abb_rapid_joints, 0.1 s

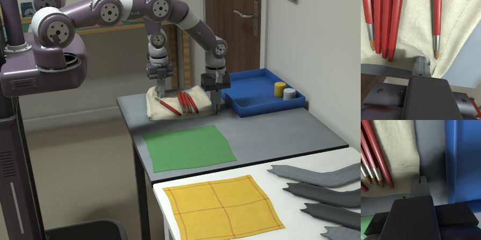R joints -12 79 3 54 3 44 -80, 582 -68 20, 0 3 -100, 100 0 0, 2. L joints -9 49 30 90 3 10 -84, 428 126 13, 1 -1 -100, -100 0 -1, 0. Torso joints 772. Base. Camera 70 -1647 766, 21 88 -43, 97 -25 -5
T_ROB_R: MoveAbsJ [-12.3,78.9,3.1,53.7,2.7,43.8,-79.8], vmax, fine, tool0;
T_ROB_R: g_MoveTo 1.8;
T_ROB_L: MoveAbsJ [-9.4,48.9,29.9,90.3,3.4,10.1,-84.1], vmax, fine, tool0;
T_ROB_L: g_MoveTo 0.0;
Set_torso [772.4];
Set_base [0.0,0.0,0.0];

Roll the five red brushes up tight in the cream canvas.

T_ROB_R: g_MoveTo 0.7;
T_ROB_L: MoveAbsJ [-9.5,48.7,30.2,90.6,4.1,9.7,-84.7], vmax, fine, tool0;
T_ROB_L: g_MoveTo 0.3;
Set_base [-0.1,0.0,0.0];
